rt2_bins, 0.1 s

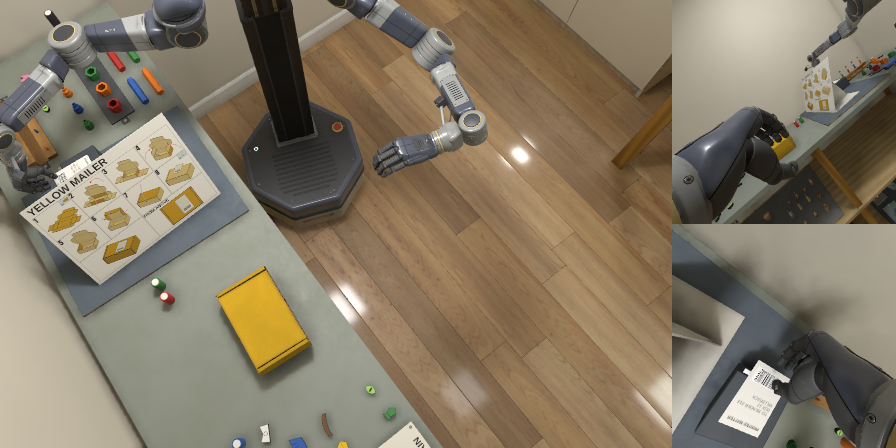R 281 -710 1003, -15 45 -88, 29 -83 -47, 22, tips 15 28 124, 21 65 125, 4 66 125, -13 66 121, -27 68 109. L 529 186 1071, 2 -64 -77, -2 77 -64, 40, tips 15 -19 124, 21 -74 125, 4 -74 125, -13 -74 121, -27 -77 110. Base. Camera 1130 -38 2372, -34 4 -94, 26 96 -5

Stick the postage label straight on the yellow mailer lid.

0 128 128 121 138 132 128 196 128 128 128 128 128 128 128 128 128 128 128 128 128 128 128 128 128 128 128 128 128 149 128 128 128 128 128 128 128 128 128 128 128 128 128 128 128 128 128 128
